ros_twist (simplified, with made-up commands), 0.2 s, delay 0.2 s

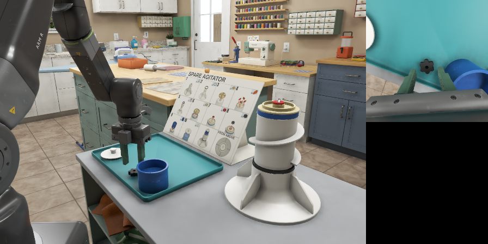R 494 -164 52, 0 1 -100, -40 -92 -1, 46. Base. Camera -296 -319 437, 95 0 -31, -1 -100 -2

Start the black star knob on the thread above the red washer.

twist: {linear: {x: 0.000, y: -0.002, z: -0.060}, angular: {x: 0.00, y: 0.01, z: 0.01}}
gripper: {position: 0.028}
cmd_vel: {linear: {x: 0.000, y: 0.000}, angular: {z: 0.00}}
